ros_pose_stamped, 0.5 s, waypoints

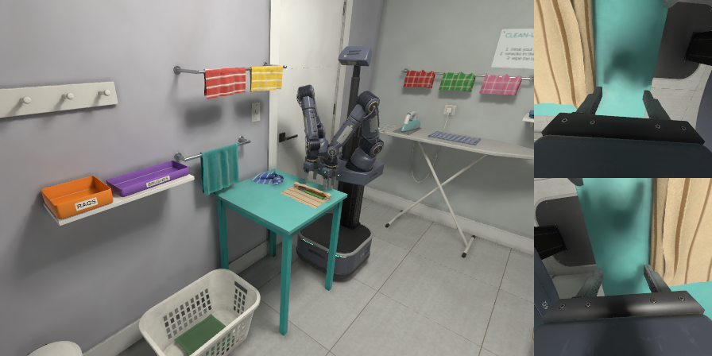R 327 -37 43, 0 0 -100, 100 -3 0, 74. L 330 98 43, 0 0 -100, -100 2 0, 74. Base. Camera 1764 925 796, -67 -62 -40, -68 73 1
right_pose: {position: {x: 0.3266, y: -0.0367, z: 0.0430}, orientation: {x: 0.717, y: 0.698, z: -0.001, w: 0.001}}
right_gripper: {position: 0.0743}
left_pose: {position: {x: 0.3300, y: 0.0983, z: 0.0427}, orientation: {x: 0.699, y: -0.716, z: -0.001, w: 0.001}}
left_gripper: {position: 0.0737}
base: {forward: 0.0000, left: 0.0000, turn_left: 0.000}

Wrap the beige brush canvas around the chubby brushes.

right_pose: {position: {x: 0.3882, y: -0.0339, z: 0.0358}, orientation: {x: 0.716, y: 0.698, z: -0.001, w: 0.001}}
left_pose: {position: {x: 0.3903, y: 0.0979, z: 0.0371}, orientation: {x: 0.699, y: -0.715, z: -0.001, w: 0.001}}
base: {forward: 0.0002, left: -0.0002, turn_left: 0.000}
